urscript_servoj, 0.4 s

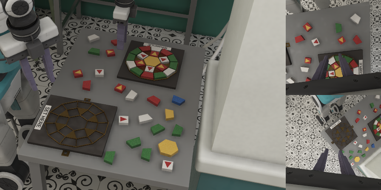R joints 7 110 22 118 -52 96 -98, 317 -336 1163, 7 17 -98, 71 68 17, 37. L joints 104 41 -108 110 97 -78 67, 424 165 951, 0 0 -100, 0 100 0, 37. Torso joints 393. Base. Camera 655 -1115 1896, -8 73 -68, 98 18 8
servoj([0.1246, 1.9113, 0.3925, 2.0644, -0.9140, 1.6746, -1.7032]) # right
rq_move(181) # right
servoj([1.8085, 0.7077, -1.8878, 1.9244, 1.6873, -1.3593, 1.1760]) # left
rq_move(181) # left
set_torso([0.393])
set_base([0.000, 0.000, 0.0000])

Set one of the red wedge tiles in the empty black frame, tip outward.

servoj([0.3682, 1.6456, 0.0448, 2.0995, -1.0636, 1.6895, -1.3868]) # right
servoj([1.8098, 0.7074, -1.8876, 1.9242, 1.6879, -1.3606, 1.1760]) # left
